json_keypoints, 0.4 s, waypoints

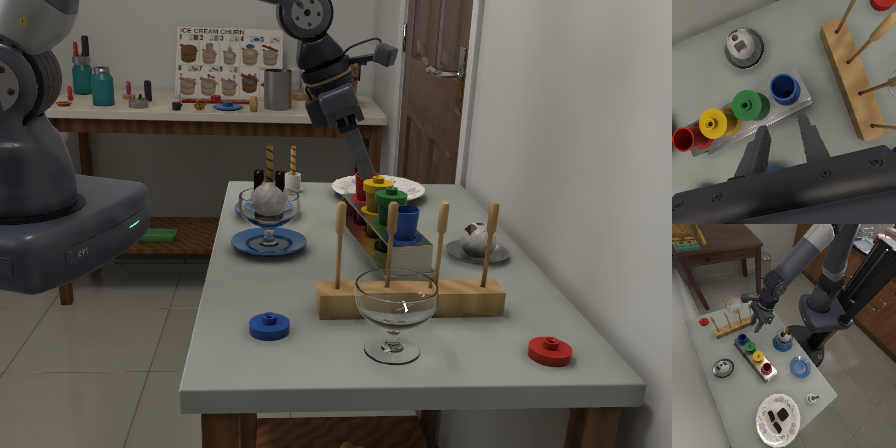R 495 179 159, 38 14 -92, 32 -95 -1, 36. Camera 702 -731 395, -25 91 -33, 96 27 4
{"arm": {"points": [449.4, 162.5, 268.7, 485.8, 205.3, 159.1, 503.9, 152.7, 158.7]}}

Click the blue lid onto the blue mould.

{"arm": {"points": [402.0, 41.8, 235.5, 446.7, 73.4, 125.2, 450.9, 18.0, 125.0]}}
